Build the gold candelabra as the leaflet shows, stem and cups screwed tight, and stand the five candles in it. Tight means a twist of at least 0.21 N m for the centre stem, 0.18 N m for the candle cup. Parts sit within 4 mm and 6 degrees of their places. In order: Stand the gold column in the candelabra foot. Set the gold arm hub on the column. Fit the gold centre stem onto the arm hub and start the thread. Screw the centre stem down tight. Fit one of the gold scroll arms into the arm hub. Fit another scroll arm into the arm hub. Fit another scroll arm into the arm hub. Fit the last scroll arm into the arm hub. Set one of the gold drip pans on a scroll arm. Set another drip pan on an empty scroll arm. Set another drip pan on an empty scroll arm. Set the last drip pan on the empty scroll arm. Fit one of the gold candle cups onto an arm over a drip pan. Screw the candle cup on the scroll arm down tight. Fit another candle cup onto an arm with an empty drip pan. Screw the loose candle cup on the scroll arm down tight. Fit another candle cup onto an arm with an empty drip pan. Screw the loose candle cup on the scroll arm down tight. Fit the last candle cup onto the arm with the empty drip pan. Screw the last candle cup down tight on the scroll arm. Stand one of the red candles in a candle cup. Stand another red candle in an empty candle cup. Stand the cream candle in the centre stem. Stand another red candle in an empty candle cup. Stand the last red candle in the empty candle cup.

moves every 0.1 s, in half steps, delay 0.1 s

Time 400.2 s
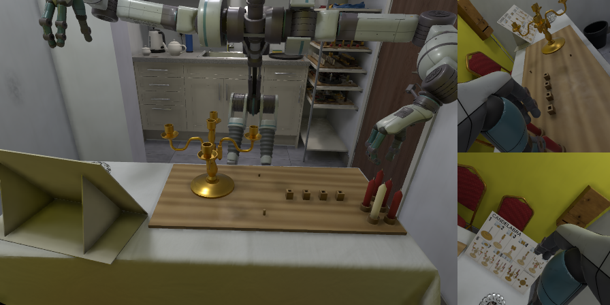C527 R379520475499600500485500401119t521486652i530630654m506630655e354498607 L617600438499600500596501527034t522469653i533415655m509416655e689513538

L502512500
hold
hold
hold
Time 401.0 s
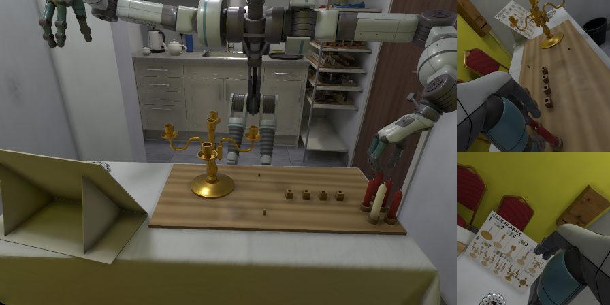C527 R379520475499600500485500401119t521486652i530630654m506630655e354497607 L618607438500600500596500528026t522466653i534419655m509420655e688514535

L500544500t500496500i500506499m500506499
L500530500t500496500i500505500m500506500
L500512500t500496500i500504500m500505500
Lt500496500i500504500m500505500
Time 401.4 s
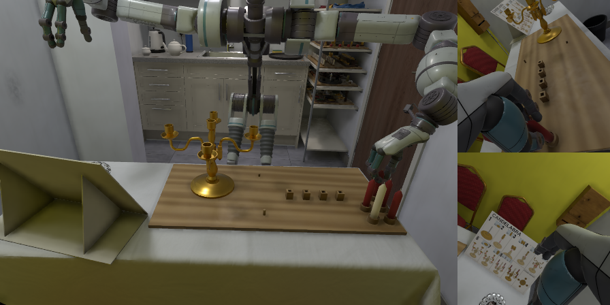C527 R379520475499600500485500401119t521486652i530630654m506630655e354497607 L618615437500600500596500528014t522461653i534426655m509427655e687515533

Lt499500500i500501500m501500500
Lt500490497i499504499m500504498
Lt502479493i498508497m499509495
Lt503473490i498512495m499513494
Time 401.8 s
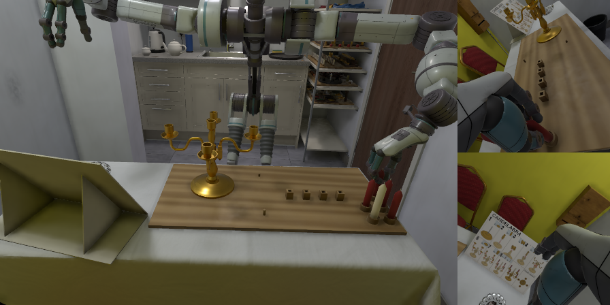C527 R379520475499600500485500401119t521486652i530630654m506630655e354497607 L618615437500600500596500528011t522459653i533427655m509428654e687515533

Li498513495
Lt503475491i498514495m499513494
hold
Li497513495
